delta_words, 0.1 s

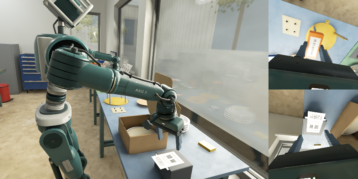R 156 349 544, 23 95 21, -69 0 73, 75. L -150 333 1375, -1 100 0, -36 0 93, 42. Base. Camera 527, 2 26 96, 100 -6 0

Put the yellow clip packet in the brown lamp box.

R right 0 L right 0 close 4 B495465531
